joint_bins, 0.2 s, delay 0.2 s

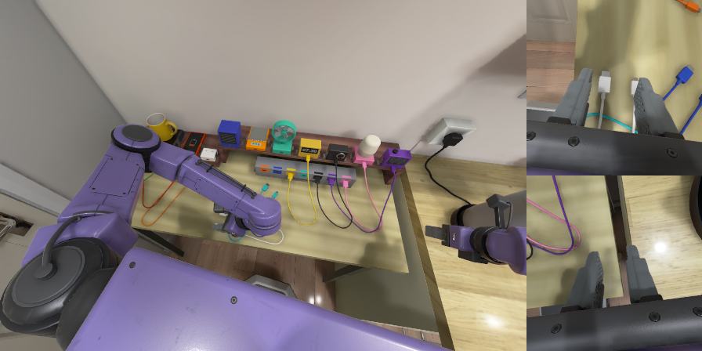R joints 101 110 69 136 50 72 4, 401 -389 146, 43 6 -90, 12 -99 0, 28. L joints 79 33 66 127 0 159 119, 297 210 70, 3 70 -71, 100 -3 1, 48. Torso joints 827. Base. Head 16 57. Camera 118 17 679, 52 15 -84, 28 -96 0

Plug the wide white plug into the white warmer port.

128 128 128 128 128 127 127 76 130 126 125 126 138 119 136 131 128 128 128 128 128 128
